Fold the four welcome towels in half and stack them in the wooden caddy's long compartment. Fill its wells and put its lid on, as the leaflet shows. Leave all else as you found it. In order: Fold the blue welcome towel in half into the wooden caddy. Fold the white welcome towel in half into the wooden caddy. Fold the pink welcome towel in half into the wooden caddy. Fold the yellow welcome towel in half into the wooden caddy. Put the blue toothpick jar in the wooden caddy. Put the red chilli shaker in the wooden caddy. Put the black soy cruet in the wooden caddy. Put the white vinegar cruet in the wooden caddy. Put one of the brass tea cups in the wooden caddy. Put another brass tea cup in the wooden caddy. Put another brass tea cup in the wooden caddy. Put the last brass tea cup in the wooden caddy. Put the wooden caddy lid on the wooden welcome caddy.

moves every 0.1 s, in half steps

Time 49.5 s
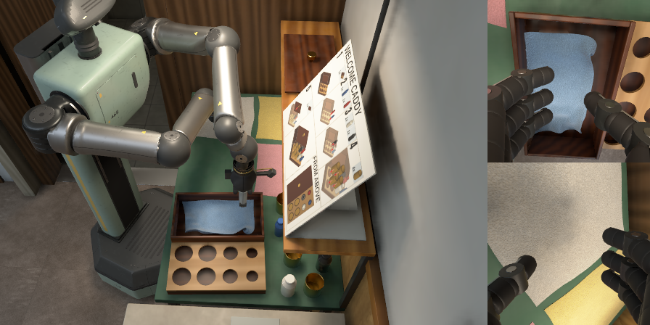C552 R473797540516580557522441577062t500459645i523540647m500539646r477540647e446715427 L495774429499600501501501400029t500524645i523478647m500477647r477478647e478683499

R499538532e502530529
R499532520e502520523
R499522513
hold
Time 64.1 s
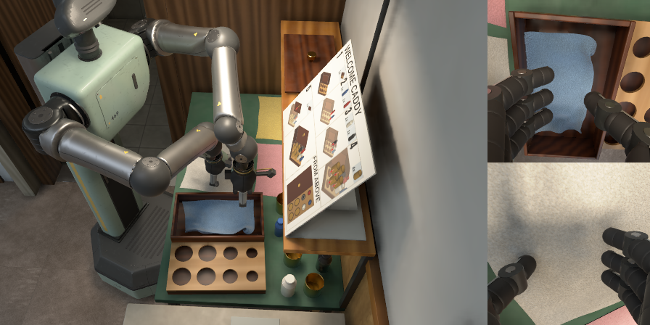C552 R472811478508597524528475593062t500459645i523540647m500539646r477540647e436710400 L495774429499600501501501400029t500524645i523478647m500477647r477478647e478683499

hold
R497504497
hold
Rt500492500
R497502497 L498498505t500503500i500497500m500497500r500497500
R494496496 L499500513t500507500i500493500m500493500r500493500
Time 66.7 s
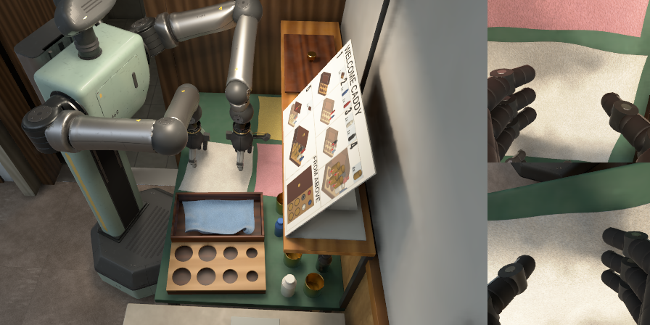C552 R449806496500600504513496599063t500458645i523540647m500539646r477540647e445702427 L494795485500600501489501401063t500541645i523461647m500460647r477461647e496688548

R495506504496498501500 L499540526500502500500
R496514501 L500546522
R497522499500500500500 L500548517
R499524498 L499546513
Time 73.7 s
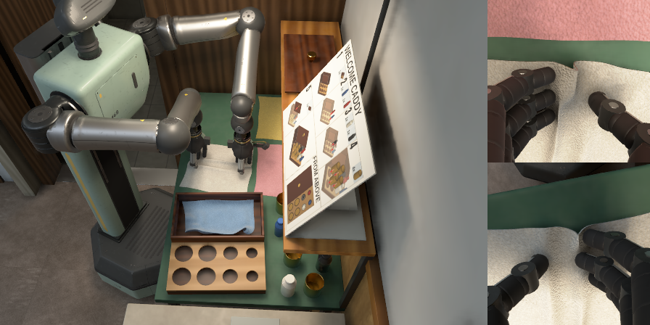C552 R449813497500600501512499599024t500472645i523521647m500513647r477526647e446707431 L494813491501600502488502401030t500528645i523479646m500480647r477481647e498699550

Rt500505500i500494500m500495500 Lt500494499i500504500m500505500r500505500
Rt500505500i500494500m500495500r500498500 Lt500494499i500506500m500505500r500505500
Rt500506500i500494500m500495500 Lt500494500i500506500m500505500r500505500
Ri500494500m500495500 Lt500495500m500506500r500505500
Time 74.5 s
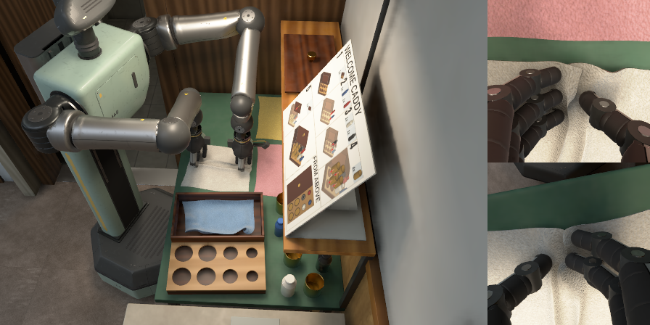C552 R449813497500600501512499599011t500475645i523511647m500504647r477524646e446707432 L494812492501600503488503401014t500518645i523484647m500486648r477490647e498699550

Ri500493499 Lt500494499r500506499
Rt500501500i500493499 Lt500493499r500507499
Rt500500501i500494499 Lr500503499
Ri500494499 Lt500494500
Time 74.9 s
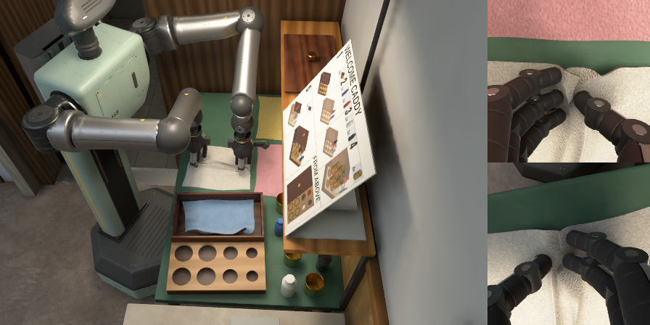C552 R449813497499600501512499599009t500475645i523507647m500502646r477524646e446707431 L494812492500600503488503401008t500513645i523484646m500488647r477491648e498699550

Ri500494499 Lt500494500
Rt500504499i500498499r500498500
Rt500510497i500495498m500495498r500494499 Lt500493499r500503499
Rt500517494i500492496m500491496r500491498 Lt500492499
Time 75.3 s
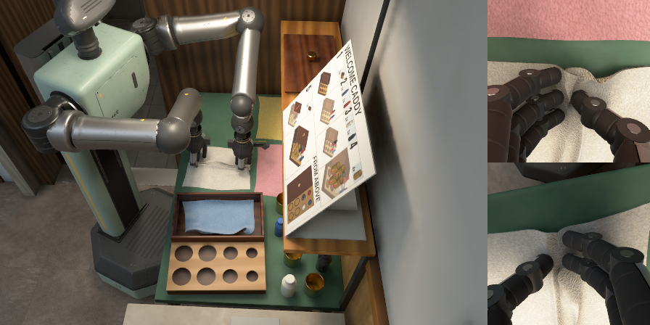C552 R449813497499600500512500599006t500477645i523503647m500501646r477523646e446707432 L494812492500600502488502401005t500511646i523484647m500488647r477490648e498699550

Rt500517494i500491496m500491496r500491498
Rm500491496 Lt500492499
Rt500511496i500495498r500496499 Lt500492496i500503499m500506498r500507497
Rt500511496r500497499 Lt500486492i500507498m500510497r500511496
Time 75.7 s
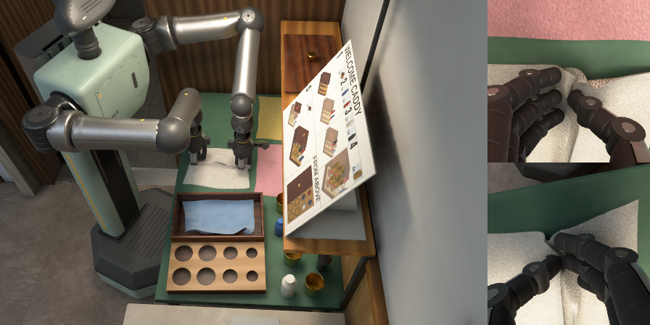C552 R449813497500600501512500599000t500484643i523496643m500501646r477514644e446707432 L494812491501600502488502401004t500507647i523484646m500486647r477490648e498699550

Ri500497499 Lt500481489i500510497m500513496r500514495
Rt500511496
hold
Rt500511496r500499500
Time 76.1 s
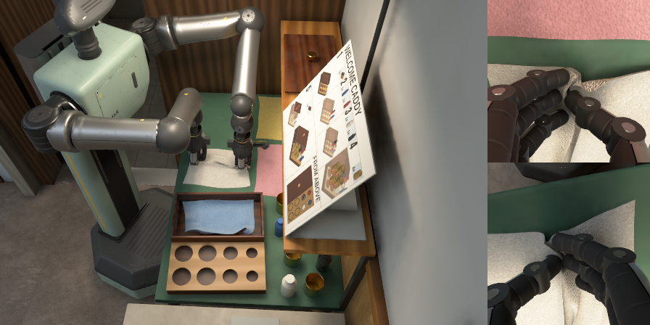C552 R449813497500600500512500599000t500485643i523495643m500501646r477512644e446707432 L494813492501600502488502401001t500505645i523492644m500486648r477495647e498699550

Ri500498499 Lm500513495
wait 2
Rt500511495
Rt500511496 Lr500509496
Ri500498500 Lt500484492
R496502500t500510496 L497500499t500485492i500501500m500513496
Rm500490496 Lr500508496
R496502500 Lm500513496
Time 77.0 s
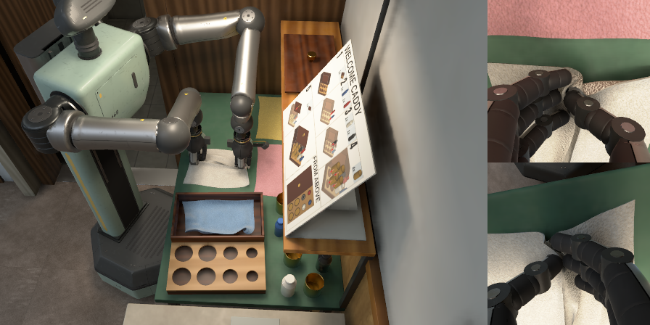C552 R449813497500600500512500599000t500485643i523494644m500502647r477512644e446707432 L494812492500600502488502401001t500504644i523493644m500485648r477495647e498699550

hold
L499500498
hold
R496500500
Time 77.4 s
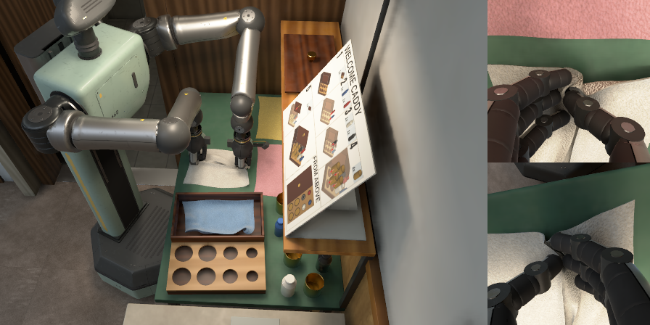C552 R449813497500600500512500599000t500485643i523494644m500502647r477512644e446707432 L494812492500600502488502401001t500504644i523493644m500485648r477496646e498699550

Lt500487493
R496502500 L499500498
Rm500490496
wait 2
R496494500 L499492498
R496484500 L497484499
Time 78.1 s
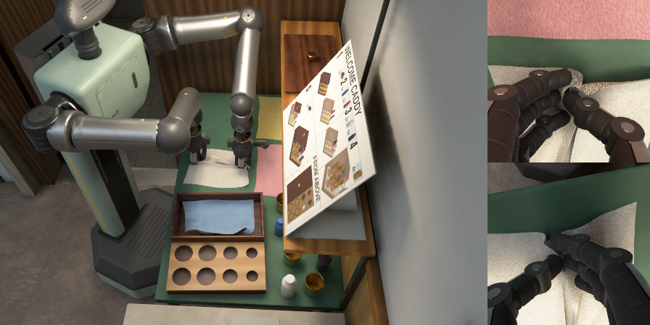C552 R449812497500600500512500599000t500486643i523493643m500502647r477512644e446706431 L494812492500600502488502401000t500503644i523493644m500485648r477496646e498698551

R496474500 L497472499
R496464500t500508497 L497462499
R497456499 L497456499
R497454499 L496454500
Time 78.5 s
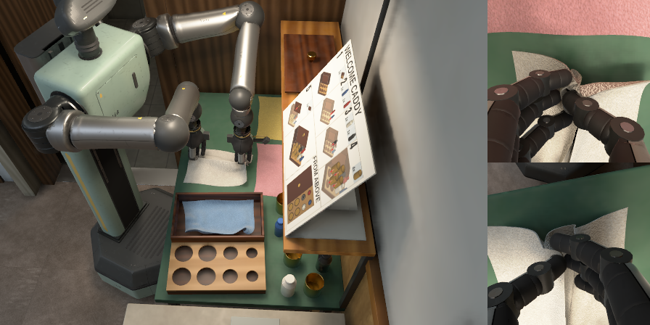C552 R449805497500600501512499599000t500489642i523493643m500503648r477512644e446702430 L494805492501600502488502401000t500503644i523494644m500485648r477499645e498694553

R497454499 L497454499
R498458501r500499500 L498456501
R498460501e495472498 L498458501r500501500
R497468499t500495504i500507504m500498499r500503503e494468500 L497468499
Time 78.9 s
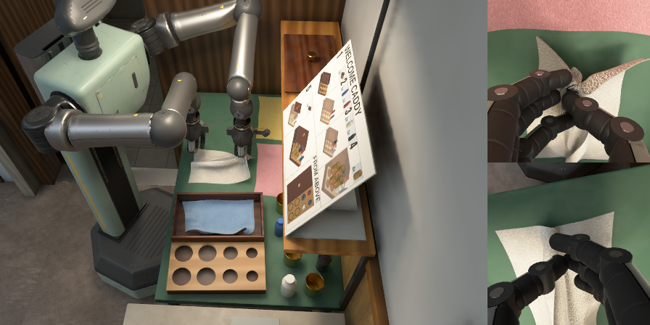C552 R449796497500600501512499599000t500490641i523493643m500502648r477511644e445696429 L494795492501600502488502401000t500503644i523494644m500485648r477502643e496689555

Rt500497504i500511504m500502499r500501503 L497486499
Ri500511503r500500502 L497496499
Rt500501502r500496501
R497498499t500504500i500503500r500495500
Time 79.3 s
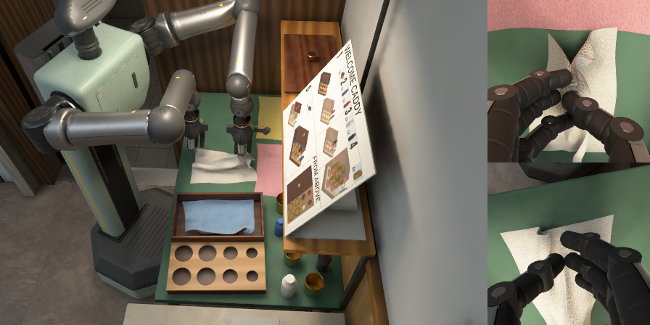C552 R449794497499600500512500599000t500487645i523503647m500504647r477512647e444694429 L494793492500600502488502401000t500503644i523494644m500485648r477502643e496688555

Rt500505500r500495500
Rt500505500r500494500
Rt500505500r500495500
R497500499t500501499m500498499r500500499
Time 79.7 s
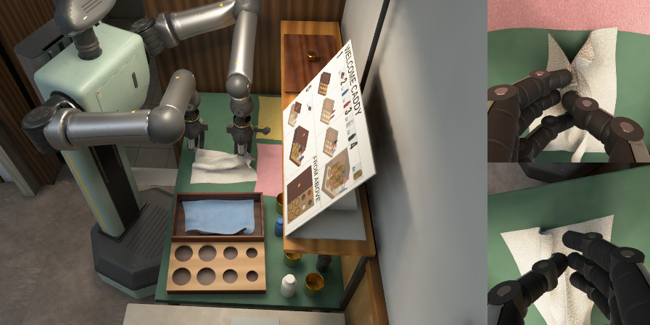C552 R449794497499600500512500599000t500491645i523504647m500506648r477506647e444694429 L494793492500600502488502401000t500503644i523494644m500485648r477502643e496688555

R499504498t500495499i500506500m500504499r500507500 L497502497
R499506496t500485499i500517500m500512499r500517500 L497506493
R498510494t500481500i500522500m500517499r500520500 L496510491
R497514493t500483500i500519500m500519500r500516500 L498514488
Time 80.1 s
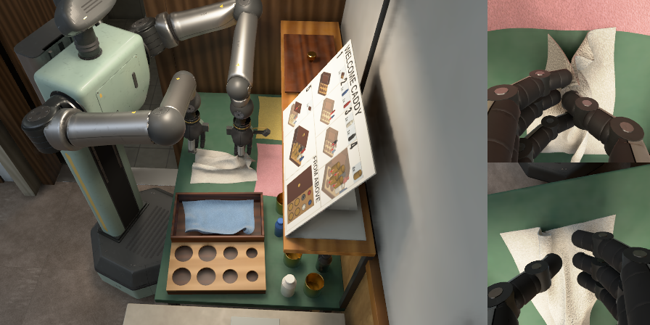C552 R449796496499600500512500599015t500481645i523516647m500514647r477518647e444695429 L494795490500600502488502401000t500503644i523494644m500485648r477502643e496689554

R497516493i500512500r500510500 L497520486
R497518493 L496524489
R499518492 L496524491
R500518494 L498522494
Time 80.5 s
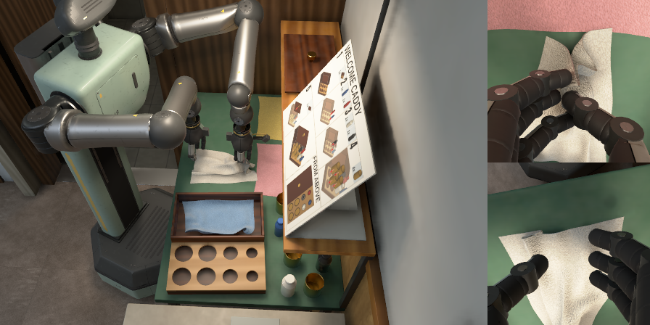C552 R449800495499600501512500599038t500471645i523527647m500527647r477527647e445697428 L494800488500600502488502401000t500503644i523494644m500485648r477502643e497692550

R498516494 L497522497
R498516494 L497524497
R498516494 L497526497
R498516494 L497524499
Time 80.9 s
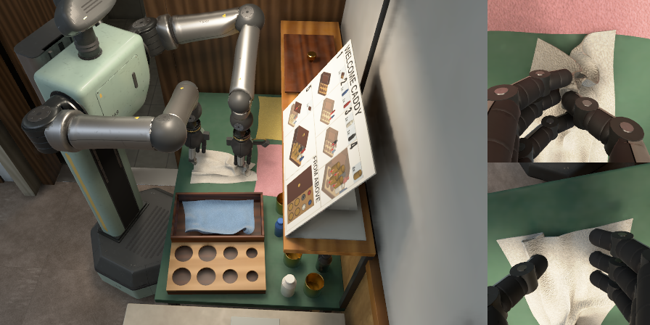C552 R449804493499600500512500599039t500471645i523528647m500527647r477528647e445700427 L494806488500600502488502401000t500503644i523494644m500485648r477502643e498696549

R499514496 L497522499
R499510498 L497520499
R497506499 L497514499
R497504497 L497508499
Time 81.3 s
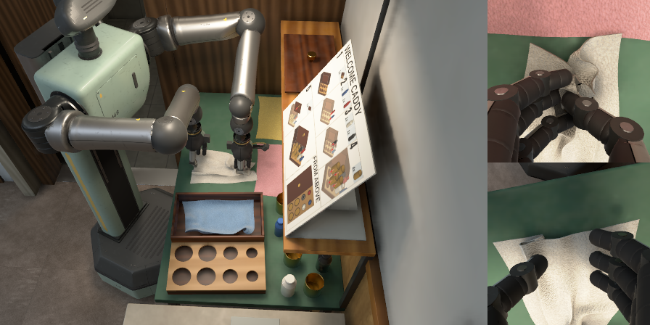C552 R450806493499600501512500599039t500470645i523528647m500527647r477528647e445702427 L494810487500600502488502401000t500503644i523494644m500485648r477502643e498699547

L497504499
R497500499
hold
hold
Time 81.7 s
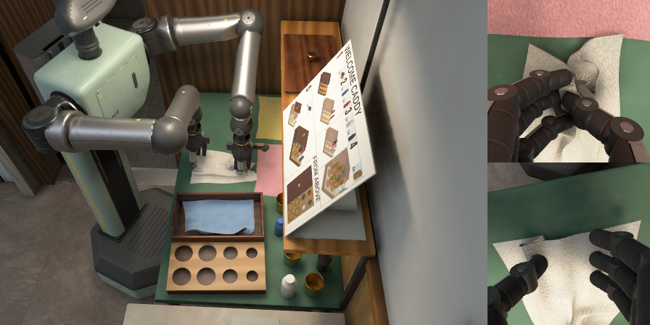C552 R449807493499600501512500599039t500470645i523528647m500527647r477528647e445702427 L494811487501600502488502401000t500503644i523494644m500485648r477502643e499699547

R500498496
R503498490500498500500
R507500485499494498500
R510502481501494497500
